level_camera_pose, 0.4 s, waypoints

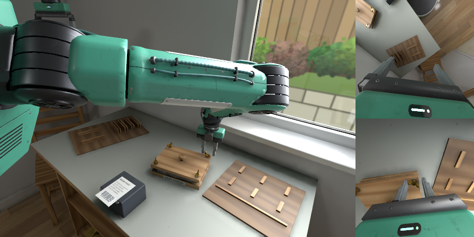R 148 531 738, 0 100 0, 92 0 -39, 39. L -471 73 854, 0 100 0, -100 0 -1, 110. Base. Camera 614, 1 45 90, 100 -1 0
R537633434500600500592500461039 L382518463500600500400500499110 B500500500

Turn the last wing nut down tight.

R545633436500600500592500461039
